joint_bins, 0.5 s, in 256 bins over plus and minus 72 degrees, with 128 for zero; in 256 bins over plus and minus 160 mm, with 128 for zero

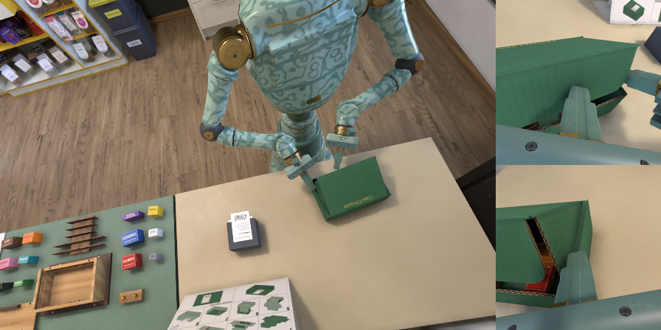R joints 16 39 -66 109 -17 -58 94, 420 -131 90, 85 21 -48, 24 -97 0, 0. L joints 30 29 -81 111 -7 -57 82, 391 -16 128, 72 -51 -47, -58 -82 0, 0. Torso joints 486. Base. Camera 691 -310 1061, -43 -3 -90, 33 93 -19

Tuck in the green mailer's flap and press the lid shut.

128 128 128 128 128 128 128 0 124 127 128 122 120 134 130 0 128 128 128 128
